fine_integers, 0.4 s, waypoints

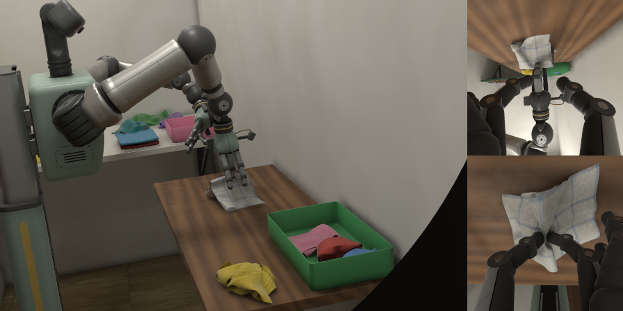R 505 -31 79, 4 3 -100, -1 -100 -3, 0, tips 0 -9 144, 23 77 145, 0 9 146, -23 77 145. L 533 191 141, 3 -83 -56, 98 -8 17, 30, tips 0 25 145, 23 -102 129, 0 -23 147, -23 -100 132. Base. Camera -3 -1859 686, 27 92 -27, 95 -30 -9
50468,-3092,7927,-31132,181,-599,36,0,-923,14431,2303,7748,14518,0,882,14604,-2303,7739,14472,53280,19053,14087,17334,14555,-7401,3007,0,2481,14515,2303,-10241,12885,0,-2296,14661,-2303,-9967,13178,0,0,0

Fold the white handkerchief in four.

50421,-3056,13044,-31079,168,-992,0,0,-202,14126,2303,7839,14522,0,-213,14153,-2303,7747,14465,53267,19036,14074,17333,14550,-7401,3036,0,2496,14510,2303,-10249,12877,0,-2346,14658,-2303,-10357,12788,7,10,0
